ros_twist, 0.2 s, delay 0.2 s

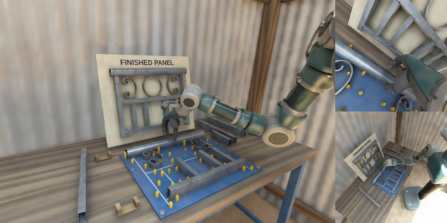R 538 -264 62, 0 -1 -100, 83 -55 1, 47, tips 15 16 125, 23 78 125, 6 78 125, -10 40 65, -21 40 59. Base. Camera 265 415 400, 37 -88 -30, -92 -40 3

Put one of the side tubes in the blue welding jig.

twist: {linear: {x: -0.068, y: -0.109, z: 0.003}, angular: {x: -0.01, y: 0.00, z: 0.68}}
gripper: {position: 0.034}
thumb: {thumb_x: 0.000, thumb_y: 0.007, thumb_z: -0.005}
index: {index_x: 0.000, index_y: -0.005, index_z: 0.000}
middle: {middle_x: 0.000, middle_y: -0.005, middle_z: 0.000}
ring: {ring_x: 0.000, ring_y: 0.000, ring_z: 0.000}
little: {little_x: 0.000, little_y: 0.000, little_z: 0.000}
cmd_vel: {linear: {x: 0.000, y: 0.000}, angular: {z: 0.00}}
